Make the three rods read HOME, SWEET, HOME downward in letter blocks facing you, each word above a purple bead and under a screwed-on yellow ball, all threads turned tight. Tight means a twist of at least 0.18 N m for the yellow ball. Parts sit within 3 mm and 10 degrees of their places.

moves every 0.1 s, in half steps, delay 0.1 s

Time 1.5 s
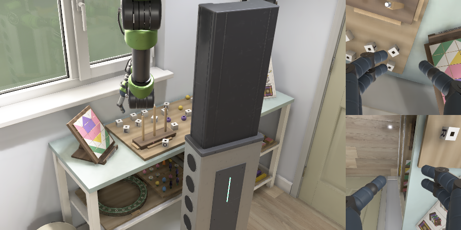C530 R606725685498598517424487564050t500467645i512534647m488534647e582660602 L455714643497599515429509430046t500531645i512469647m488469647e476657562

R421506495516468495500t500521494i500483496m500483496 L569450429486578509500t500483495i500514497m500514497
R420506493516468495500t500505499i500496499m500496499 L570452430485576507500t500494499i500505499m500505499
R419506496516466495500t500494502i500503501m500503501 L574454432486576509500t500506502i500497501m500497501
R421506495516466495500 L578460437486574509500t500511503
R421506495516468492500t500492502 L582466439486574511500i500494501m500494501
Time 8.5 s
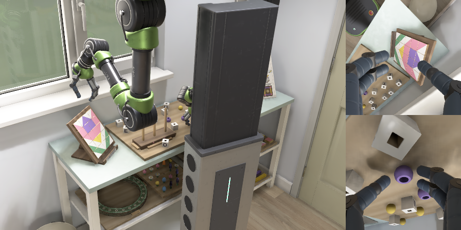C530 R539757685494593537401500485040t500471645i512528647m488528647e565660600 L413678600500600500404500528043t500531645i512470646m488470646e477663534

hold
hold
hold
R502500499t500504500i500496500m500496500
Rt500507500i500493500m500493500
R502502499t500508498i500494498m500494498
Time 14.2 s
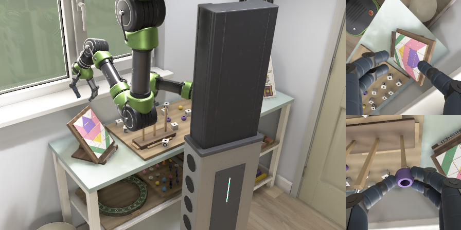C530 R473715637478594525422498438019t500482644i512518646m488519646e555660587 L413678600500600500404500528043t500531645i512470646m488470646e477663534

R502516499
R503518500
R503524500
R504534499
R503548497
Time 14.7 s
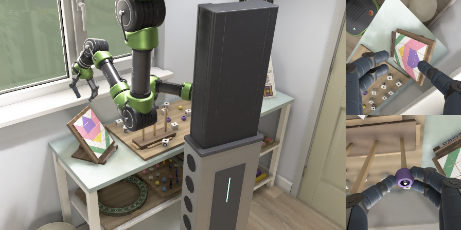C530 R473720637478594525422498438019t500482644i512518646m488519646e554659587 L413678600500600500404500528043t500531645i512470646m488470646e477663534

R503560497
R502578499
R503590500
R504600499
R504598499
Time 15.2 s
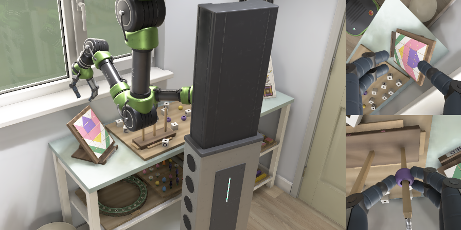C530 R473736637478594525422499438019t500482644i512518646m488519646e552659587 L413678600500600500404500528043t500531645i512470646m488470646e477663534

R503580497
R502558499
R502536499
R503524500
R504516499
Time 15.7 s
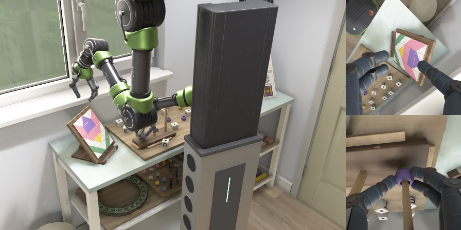C530 R473751637478594525422498438019t500482644i512518646m488519646e545656590 L413678600500600500404500528043t500531645i512470646m488470646e477663534

R503510500
R502506499
hold
hold
hold
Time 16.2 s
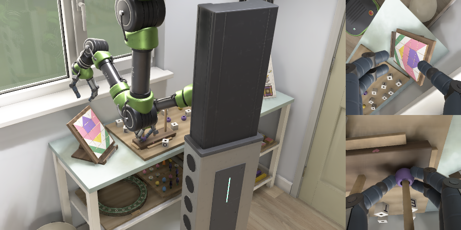C530 R473753637478594525422498438019t500482644i512518646m488519646e543655590 L413678600500600500404500528043t500531645i512470646m488470646e477663534

R504498499498502501500t500509497i500492498m500491497
Rt500501500i500499500m500499500
Rt500499500i500501500m500501500
R502494499501502502500t500497500i500503500m500502500
R502482499501500502500t500496500i500504500m500503500
R502462499500498500500t500493500i500507500m500506500
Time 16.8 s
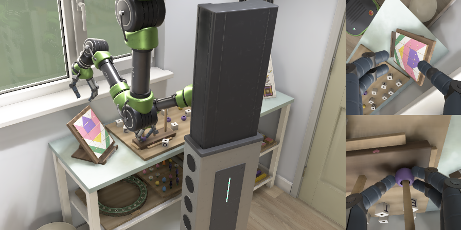C530 R473752637477594525421498439025t500479644i512521646m488521646e543655590 L413678600500600500404500528043t500531645i512470646m488470646e477663534

R503428500m500506500
R503398500t500495501
R502374499
R502366499t500498501i500501500
R504362499
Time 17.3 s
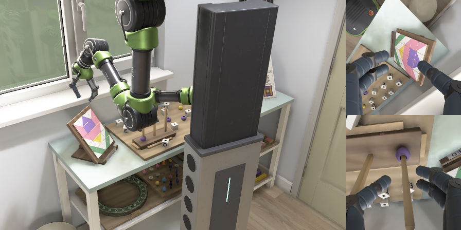C530 R474734637477594525422498438038t500472645i512527646m488527646e551659588 L413678600500600500404500528043t500531645i512470646m488470646e477663534

R507362505
R519368520
R533378538
R555396558502500499500
R568418574
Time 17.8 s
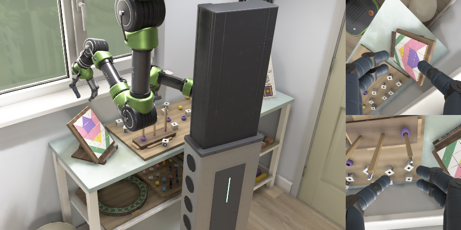C530 R477706641477594525422497438039t500471646i512527646m488528646e557660587 L413678600500600500404500528043t500531645i512470646m488470646e477663534

R578452586503500500500
R580488589
R580530589
R575558586503500500500
R572578583
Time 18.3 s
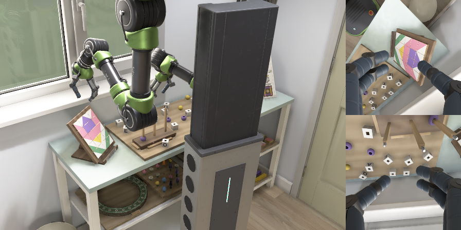C530 R493701660477594525422498437039t500471646i512527646m488528646e563661589 L413678600500600500404500528043t500531645i512470646m488470646e477663534

R570586580506502501500
R571588579
R571588579
R573586580503500500500
R571586581
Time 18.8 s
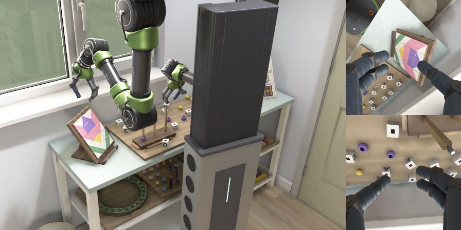C530 R508719678477593527422499438039t500471646i512527646m488528646e568662590 L413678600500600500404500528043t500531645i512470646m488470646e477663534

R571586581503500500500
R569586578504500502500
R565586574
R559584566
R543572547
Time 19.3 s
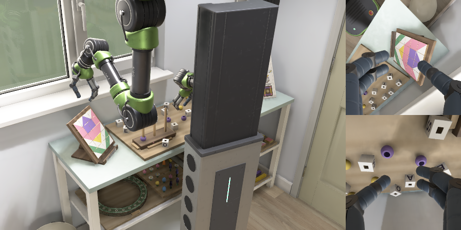C530 R522738695476593528422499438039t500471646i512527646m488528646e567660597 L413678600500600500404500528043t500531645i512470646m488470646e477663534

R530554530503502500500
R514530514
R505512503
hold
hold
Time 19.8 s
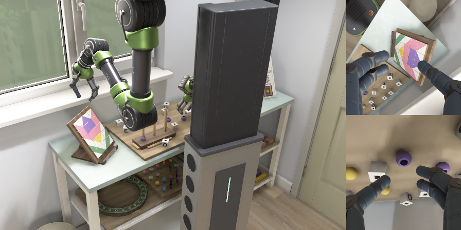C530 R527747701476593529421499438039t500471646i512527646m488528646e564658605 L413678600500600500404500528043t500531645i512470646m488470646e477663534

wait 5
R499498498
hold
hold
hold
R502510499
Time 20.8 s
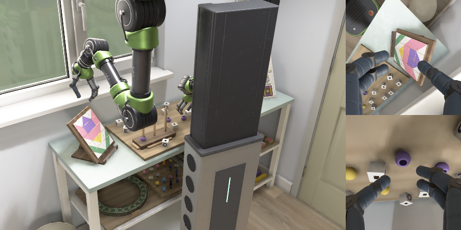C530 R527747701476593529421499438039t500471646i512527646m488528646e564658605 L413678600500600500404500528043t500531645i512470646m488470646e477663534

R502522499
R503534497
R502538499502498499500
R502538499
R502534499
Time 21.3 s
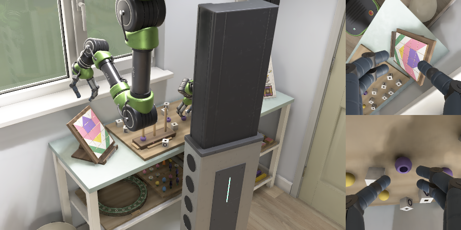C530 R527752701476593529421500438039t500471646i512527646m488528646e563657608 L413678600500600500404500528043t500531645i512470646m488470646e477663534

R502524499500500500500
R500516497
hold
hold
hold
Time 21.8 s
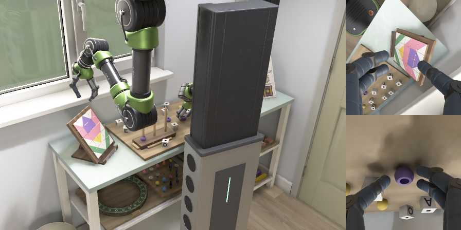C530 R527758701477593530422500438039t500471646i512527646m488528646e560655612 L413678600500600500404500528043t500531645i512470646m488470646e477663534

R502500499t500505500i500496500m500496500
Ri500490500m500490500
R502502499t500505500i500495500m500494500
Rt500505500i500495500m500495500
Rt500503500i500499500m500499500
Rt500508497i500494498m500494498
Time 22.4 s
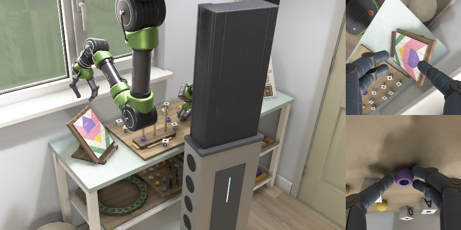C530 R527758701477593529422500438027t500477646i512521646m488521647e560655613 L413678600500600500404500528043t500531645i512470646m488470646e477663534

Rt500519492i500485495m500485495
R502496499t500527486i500478491m500477491
R502494499t500524488i500479492m500479492
R502490499t500523489
R499480496t500522490
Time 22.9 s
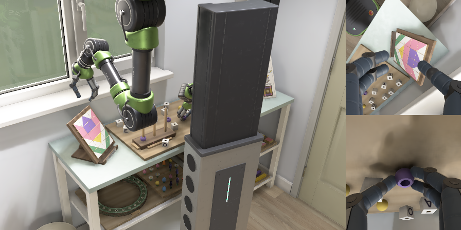C530 R527758701477593529422500438019t500482643i512518646m488518646e560655612 L413678600500600500404500528043t500531645i512470646m488470646e477663534

R497464493
R489436483
R480414470
R469396456497500500500
R460390445
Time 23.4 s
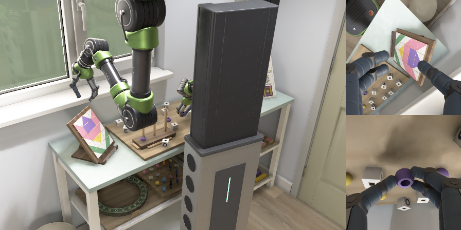C530 R525749699477593530422500438019t500482643i512518646m488518646e564658604 L413678600500600500404500528043t500531645i512470646m488470646e477663534

R454390440
R453392435
R451392437
R451392434497500500500
R449394434
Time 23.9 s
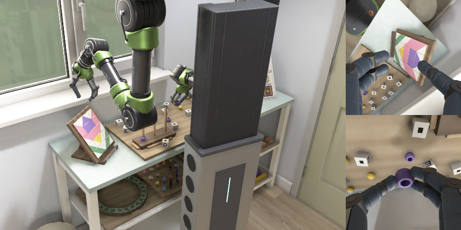C530 R516726686477593529422500438019t500482643i512518646m488518646e568662592 L413678600500600500404500528043t500531645i512470646m488470646e477663534

R445402426t500521491
R439416418497500500500
R431432409
R426450403497500500500
R424464400497500500500
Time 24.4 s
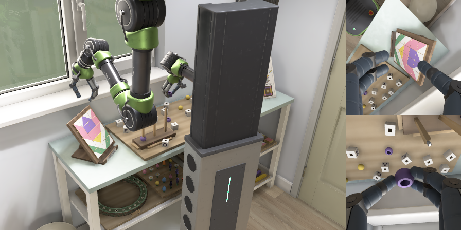C530 R504706670478594527422499438019t500482644i512518646m488518646e568662588 L413678600500600500404500528043t500531645i512470646m488470646e477663534

R427480404
R435490414497500500500
R453502435t500520491i500480492m500481492
R469510458
R486510480
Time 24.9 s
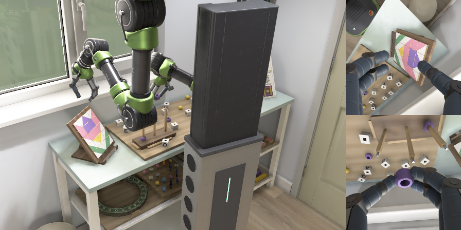C530 R489701650478594526421499438019t500482644i512518646m488518646e564661587 L413678600500600500404500528043t500531645i512470646m488470646e477663534

hold
hold
hold
R503502497496498501500
R503508497493498501500
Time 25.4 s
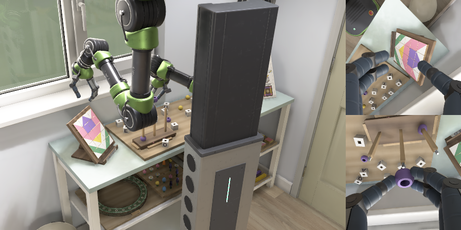C530 R487703648478594526422498438019t500482644i512518646m488518646e563661586 L413678600500600500404500528043t500531645i512470646m488470646e477663534

R503514497
R502520499496500501500
R502522499
R504522499
R504520499
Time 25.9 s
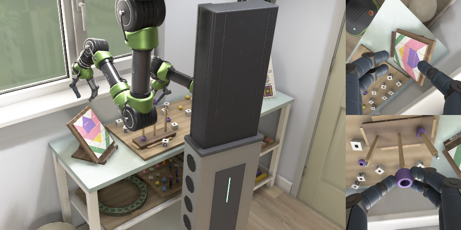C530 R487706648477595522422496438019t500482644i512518646m488518646e563661587 L413678600500600500404500528043t500531645i512470646m488470646e477663534

R503518497
R502516499
R502518499
R502524499
R502534499
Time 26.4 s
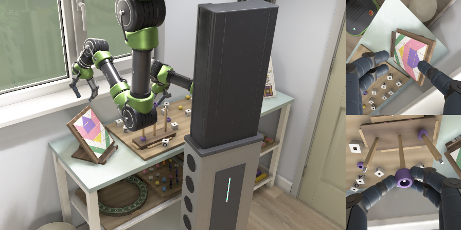C530 R487711648477595522422496438019t500482644i512518646m488518646e564661586 L413678600500600500404500528043t500531645i512470646m488470646e477663534

R503546497
R503558497
R503576497
R502590496
R500600497
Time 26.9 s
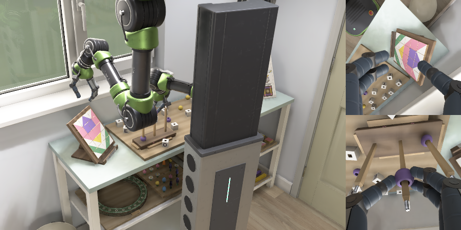C530 R487723648477595522422496438019t500482644i512518646m488518646e564661587 L413678600500600500404500528043t500531645i512470646m488470646e477663534

R502602496
R503600497t500520492i500479491m500480492
R503596497
R503578497
R503558497
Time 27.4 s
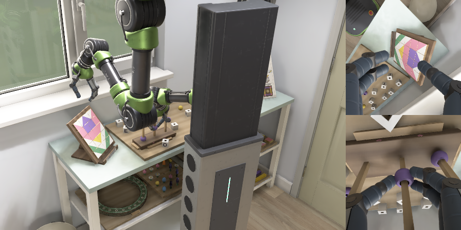C530 R487745648477595522422496438019t500481644i512517646m488517646e559660589 L413678600500600500404500528043t500531645i512470646m488470646e477663534

R503536497t500520492i500481492m500482492
R503522497i500482492
R503514497t500519493m500483493
R503510497
R503506497
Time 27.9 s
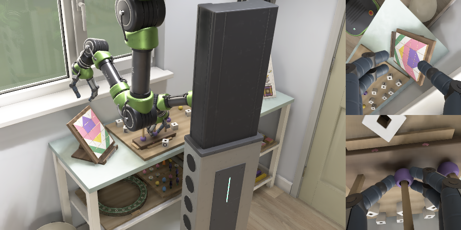C530 R487752647477595522422496438019t500481644i512517645m488517645e556659590 L413678600500600500404500528043t500531645i512470646m488470646e477663534

hold
Ri500484494m500484494
hold
Rt500519493
Rt500514495i500488495m500488496
R503498497500502500500t500505499i500496499m500496499 L497498490500496500500
Rt500499500i500501500m500501500 L487498477500492500500
Rt500498500i500502500m500502500 L469500456500484500500
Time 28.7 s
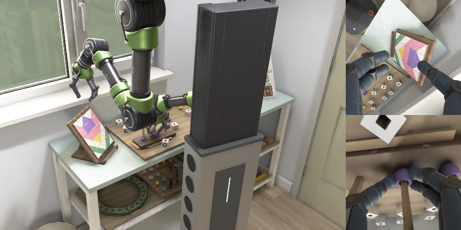C530 R487753647477595522422496438020t500480645i512517645m488517646e555659591 L413678600500600500404500527043t500531645i512470646m488470646e477663534

R503494497500502500500t500497500i500503500m500503500 L453504435500476500500
R503480497500500500500i500503500 L439510418498470501500
R502462499500498500500t500498500 L431516409498466501500
R500430500 L435524414498468501500
R501402502i500502500m500502500 L444528424498472501500
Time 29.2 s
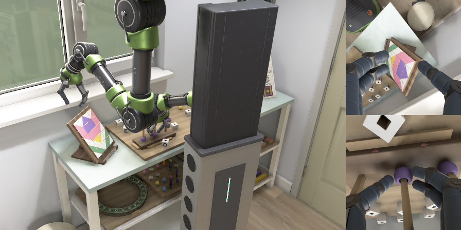C530 R487750647477595522422496438027t500476645i512521646m488521646e557660590 L403680586500600500401500510043t500531645i512470646m488470646e478663533

R503380500t500499500i500503500m500503500 L462528446498480501500
R503368500 L478524466500486503500
R503364500i500502501m500502501 L492516484
R503364500
R504366505t500499501
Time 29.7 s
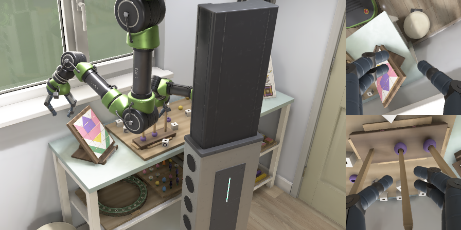C530 R487726647477595522422495438032t500475645i512524646m488524646e563661587 L394685575500600500400500495043t500531645i512470646m488470646e478663532

R509374511502504499500m500501500
R521398532502508499500t500499500
R535428556502516499500
R552464584502522499500
R564490600503526497500
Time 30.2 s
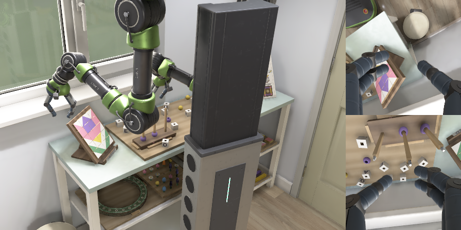C530 R490701652478595523419496441034t500474645i512525647m488525647e563661588 L394686575500600500400500495043t500531645i512470646m488470646e479663532

R571506610503528497500
R574512613506530498500
R574512613506530498500
R572512611506530498500
R572512611504530499500
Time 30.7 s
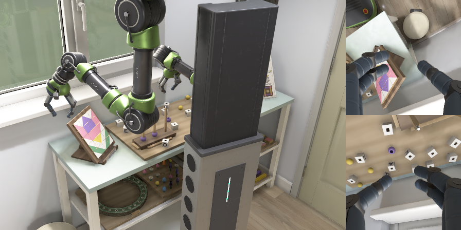C530 R504702675485595529409498459034t500474645i512525647m488525647e561660595 L394686575500600500400500495043t500531645i512470646m488470646e479663532

R571514610506528501500
R567518605507526499500
R559524591507524499500
R544524567506518501500
R528524541503512500500
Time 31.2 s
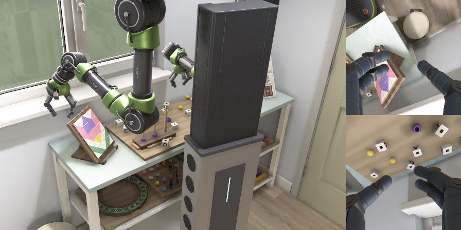C530 R519705699492593535402500478034t500474645i512525647m488525647e558656607 L394686575500600500400500495043t500531645i512470646m488470646e479663532

R515516519
hold
hold
hold
B500500501
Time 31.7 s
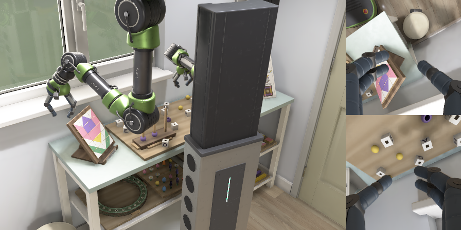C530 R522709705494593536401500483034t500474645i512525647m488525647e557655610 L394686575499600500400499495043t500531645i512470646m488470646e479663532

B499498508
B498493523
B497488540
B496484554
B496481564
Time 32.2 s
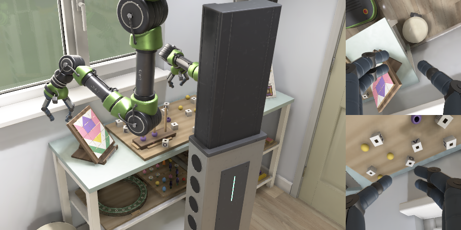C530 R512709704491593536403500476034t500474645i512525647m488525647e555655612 L394686564500600500401500487043t500531645i512470646m488470646e482663529

B495479571
B495478574
B495479572
B496481565
B497484554
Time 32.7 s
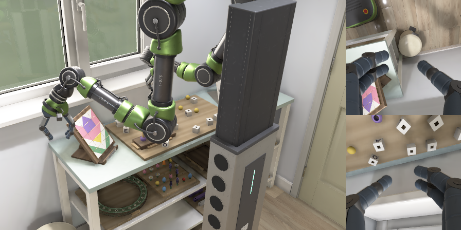C530 R482709695483593532412500452034t500474645i512525647m488525647e547655617 L403686531500600500407500463043t500531645i512470646m488470646e496663518

B497488541
B498493525
hold
hold
hold
